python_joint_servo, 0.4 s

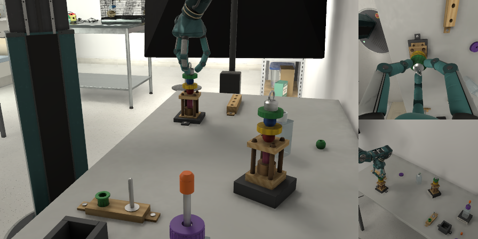R joints -43 49 32 21 -115 32, 401 346 164, -1 1 -100, 98 22 0, 30, tips 0 -23 153, 20 12 153, -20 12 153. Torso joints 837. Base. Camera 1336 -190 372, -83 44 -33, 47 88 -1
arm.servo_j([-0.743, 0.850, 0.551, 0.367, -2.005, 0.567])
arm.gripper.move(0.030)
arm.move_thumb(0.000, -0.023, 0.153)
arm.move_index(0.020, 0.012, 0.153)
arm.move_middle(-0.020, 0.012, 0.153)
torso.move(0.837)
base.move(0.000, 0.000, 0.000)

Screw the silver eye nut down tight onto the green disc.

arm.servo_j([-0.743, 0.835, 0.582, 0.374, -2.007, 0.591])
arm.gripper.move(0.007)
arm.move_thumb(0.000, -0.017, 0.153)
arm.move_index(0.015, 0.009, 0.153)
arm.move_middle(-0.015, 0.009, 0.153)
